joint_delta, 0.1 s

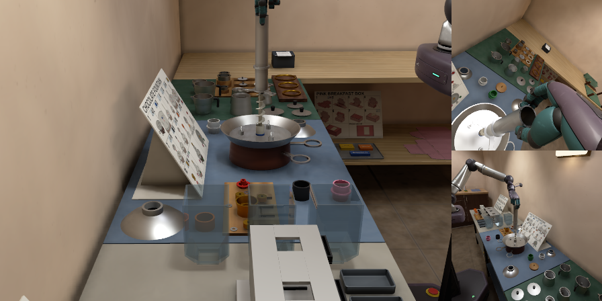R joints -25 46 -64 87 8 53 63, 543 -239 442, -1 0 -100, -3 -100 0, 30, tips 15 23 124, 24 68 125, 6 68 125, -10 43 56, -22 42 51. Torso joints 845. Base. Camera 658 1208 642, 0 -92 -39, -100 1 -1

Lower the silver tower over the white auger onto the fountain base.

R510540528531521440517486t502530490i498484495m500484494r500500500l501499501 B500500500
